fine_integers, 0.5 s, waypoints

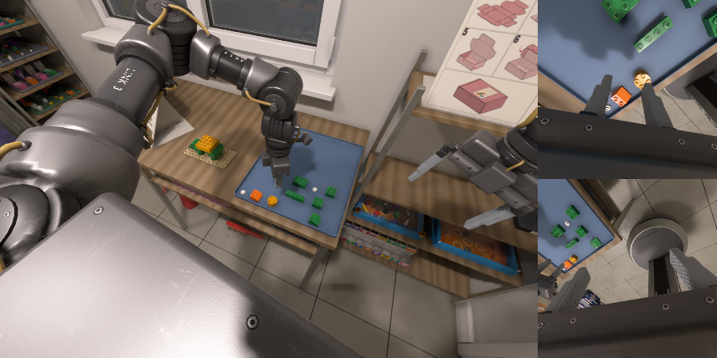R 468 -131 286, -5 21 -98, -32 -93 -18, 110. L 484 227 96, 0 1 -100, -77 -63 -1, 41. Camera 115 38 625, 53 31 -79, 51 -86 0
46772,-13109,28577,-28991,4731,1233,11000,48351,22715,9565,-28342,13396,30,4135

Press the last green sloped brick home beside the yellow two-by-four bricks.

46785,-13093,28608,-28986,4731,1228,11000,45904,8075,6486,-23713,20599,-13,4135
